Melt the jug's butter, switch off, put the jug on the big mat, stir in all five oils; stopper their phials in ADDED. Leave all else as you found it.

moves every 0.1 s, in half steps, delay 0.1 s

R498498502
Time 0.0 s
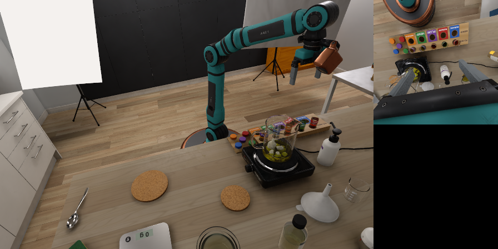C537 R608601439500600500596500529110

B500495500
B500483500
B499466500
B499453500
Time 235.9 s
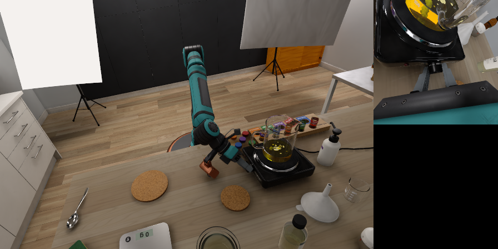C537 R544668386568565467519441421031

hold
hold
hold
hold
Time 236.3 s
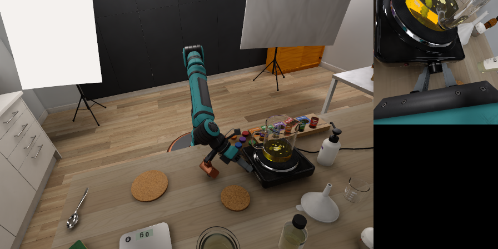C537 R544668386568565467519441421031

hold
hold
hold
hold
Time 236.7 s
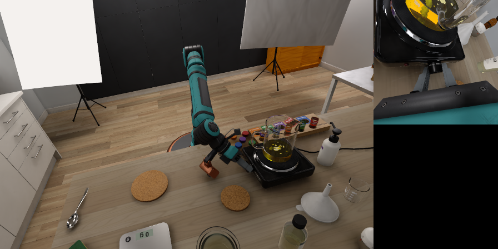C537 R544668386568565467519441421031

hold
hold
hold
hold
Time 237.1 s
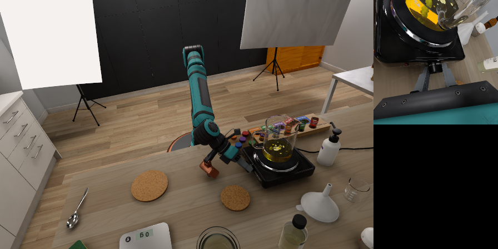C537 R544668386568565467519441421031

hold
hold
hold
hold
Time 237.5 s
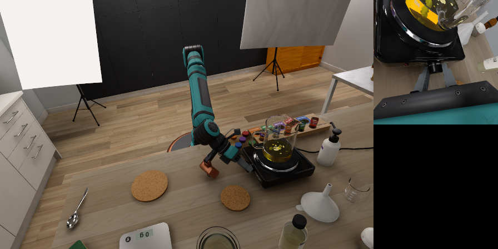C537 R544668386568565467519441421031

hold
hold
hold
hold
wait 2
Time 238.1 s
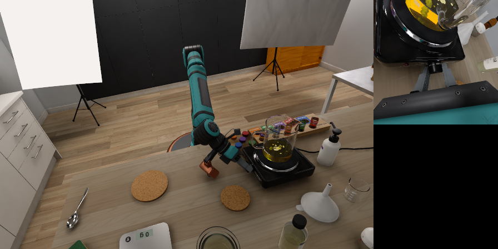C537 R544668386568565467519441421031

hold
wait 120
R500498504508498503500
R500498504516498504500
R500498504527498507500
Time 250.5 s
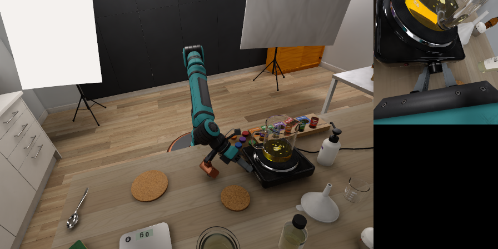C537 R544668386568567470519444419031

R500500504537498510500
R500500504543498511500
R502500504545498511500
R502500504545498511500
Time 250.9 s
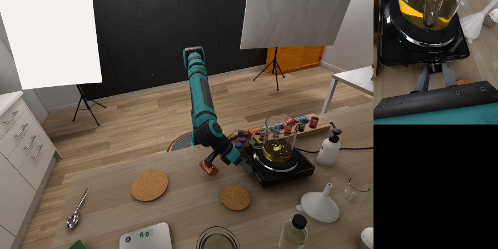C537 R543668387564576487521467408031

R502500502547498511500
R502498502547498511500
R502498502547498511500
R502498502545498511500
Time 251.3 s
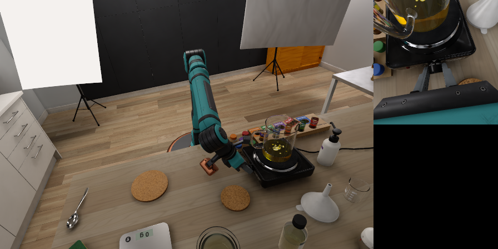C537 R543668388558581510523496403032

R502498502545498511500
R502498502545498511500
R502498502547498511500
R502498502545498511500
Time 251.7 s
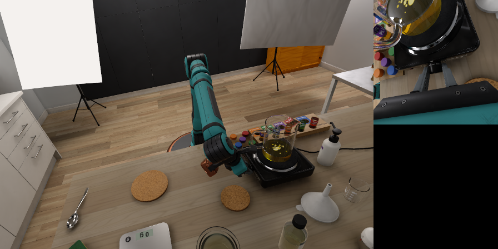C537 R543668388552579533522525406032

R502498502543498509500
R502498502537498508500
R502498502528498505500
R502498502516498504500
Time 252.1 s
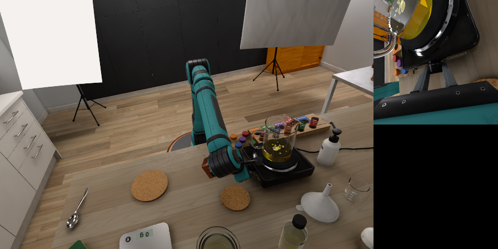C537 R543668388548571551520548414032

hold
hold
hold
R502498500500498498511
hold
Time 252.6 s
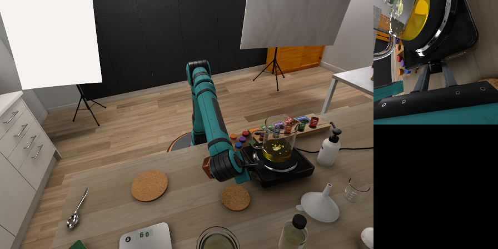C537 R543668388548570553519550416031

hold
hold
R502496504498498500500
R502498502494500499500
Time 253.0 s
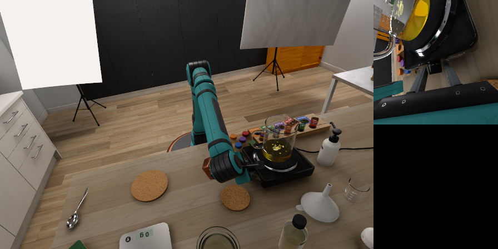C537 R543668388548570553521550416042

R502498502488500499500
R502498502482500496500
R500498502480500496500
R500498502482500496500
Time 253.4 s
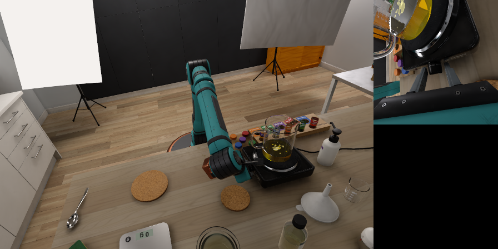C537 R543668388549573547522542412042

R500498500488500497500
hold
hold
hold
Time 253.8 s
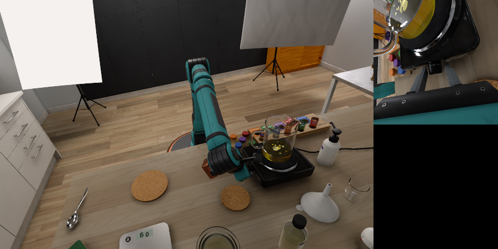C537 R543668388550575543522537410042

R500498504500500500460
R500498504500500500460
R500498502500500500460
R502498500500500500490
R502498500502500500490
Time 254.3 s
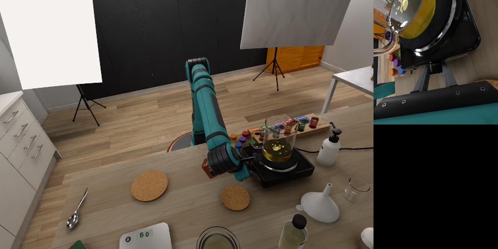C537 R543668388550575544522538410032

R502498500504500502490
R500498502510500503500
R500498502516500504500
R500498502518500504500
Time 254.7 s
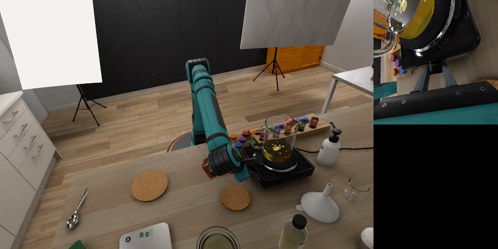C537 R543668388549573547521543412032

R502498502516500504500
R502498502512498503500
hold
hold
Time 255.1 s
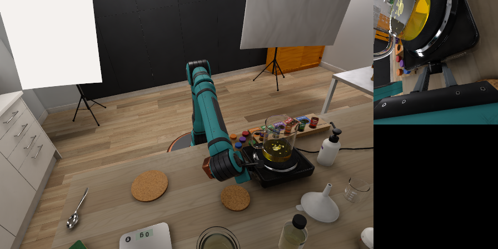C537 R543668388548570553520550416032

hold
R502496500500498498511
hold
hold
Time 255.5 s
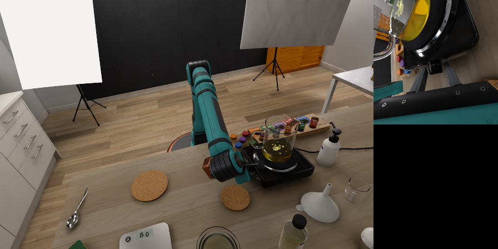C537 R543668388548570553521550416043

hold
hold
R500498502496500500500
R500498502492500499500
R500498502486500496500
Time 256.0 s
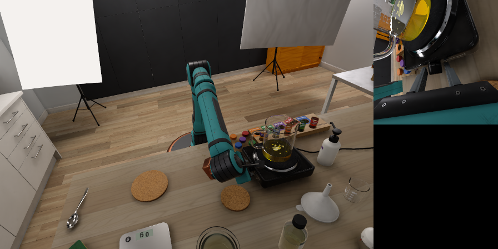C537 R543668388548571552521548415043

R500498502482500496500
R500498502482500496500
R500498502484500498500
hold
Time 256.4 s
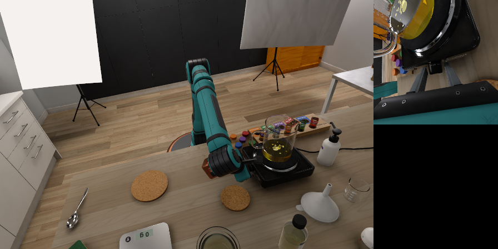C537 R543668388549574545522539411043

hold
hold
R502498502500500500460
R502498502500500500460
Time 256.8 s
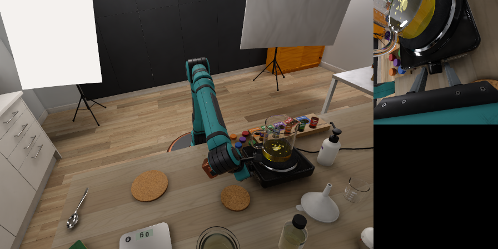C537 R543668388549575544522537410035

R502498502500500500465
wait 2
R500498502504500500500
R500498502508500501500
R500498502514500504500
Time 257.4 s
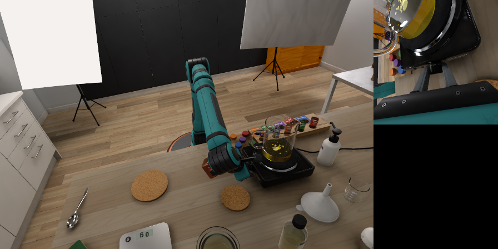C537 R543668388550575544522539410032

R500498502520500504500
R502496502520498504500
R502496502516498504500
hold
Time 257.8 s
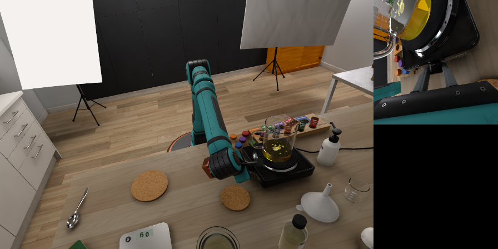C537 R543668388548571552520549415032

hold
hold
R500496500502498500514
hold
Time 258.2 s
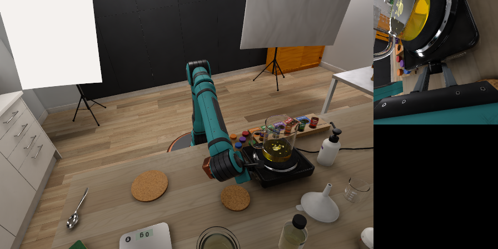C537 R543668388548570552520550415044

hold
R502498504
R500496502
R492486495
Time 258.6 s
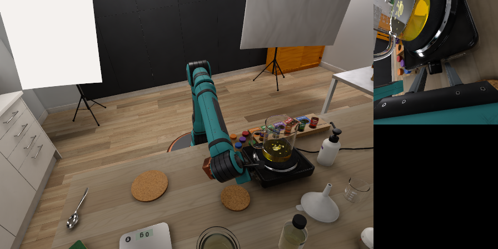C537 R543668388547570553520550416046

R484472484498500500500
R478456481493500505500
R478444483485500512500
R486444498478500520500
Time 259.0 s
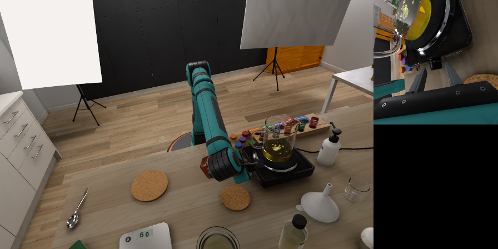C537 R540662385545573551519548414046

R495450511471502525500
R502456522469502529500
R504458523467502528500
R504458523467500528500
